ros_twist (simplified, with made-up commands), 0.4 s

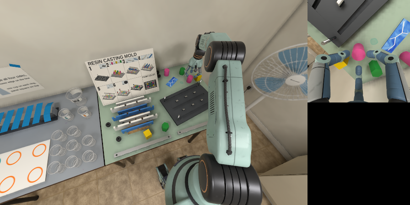R 575 -304 878, 0 1 -100, 88 47 0, 46, tips 0 -33 146, 26 15 145, -26 15 145. Base. Camera 38 187 1515, 51 -18 -84, -33 -94 0

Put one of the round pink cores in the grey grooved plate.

twist: {linear: {x: 0.000, y: 0.000, z: -0.008}, angular: {x: 0.00, y: 0.00, z: 0.00}}
gripper: {position: 0.054}
thumb: {thumb_x: 0.000, thumb_y: 0.000, thumb_z: 0.000}
index: {index_x: 0.000, index_y: 0.000, index_z: 0.000}
middle: {middle_x: 0.000, middle_y: 0.000, middle_z: 0.000}
cmd_vel: {linear: {x: 0.000, y: 0.000}, angular: {z: 0.000}}
